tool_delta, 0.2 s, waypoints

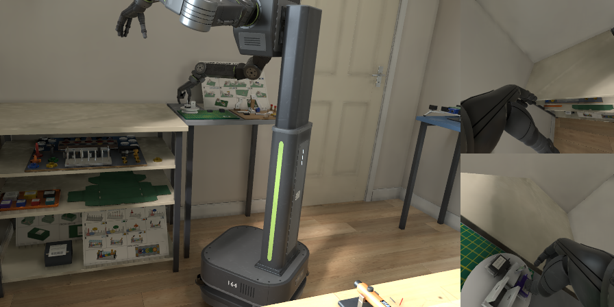R -232 347 2060, -1 100 0, -98 -1 -21, 16, tips 13 20 105, 13 60 106, 5 37 62, -8 34 56, -18 33 50. L -345 10 1435, 0 100 0, 87 0 -50, 81, tips 13 10 103, 18 -89 104, 3 -90 105, -11 -90 102, -24 -88 86. Base. Camera 1205, 2 29 96, 100 -6 0

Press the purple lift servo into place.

R501499493499500500499t500502500i500500500m500500500r500500500l500500500 L500501499500500500500 B500500500
